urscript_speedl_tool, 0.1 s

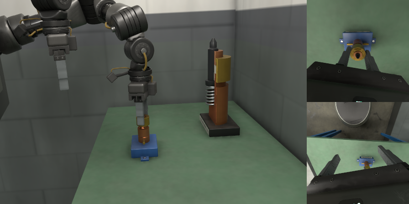R -243 145 730, 0 100 0, -32 0 95, 110. L -46 290 817, 0 100 1, 20 -1 98, 39. Base. Camera 1246, -1 28 96, 100 5 0

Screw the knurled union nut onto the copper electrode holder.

speedl(in_tool([0.000, 0.000, 0.000, 0.00, 0.00, 0.00]), a=5) # right
rq_move(0) # right
speedl(in_tool([0.000, -0.001, 0.000, -0.07, 0.02, 2.24]), a=5) # left
rq_move(186) # left
set_base([0.000, 0.000, 0.00])
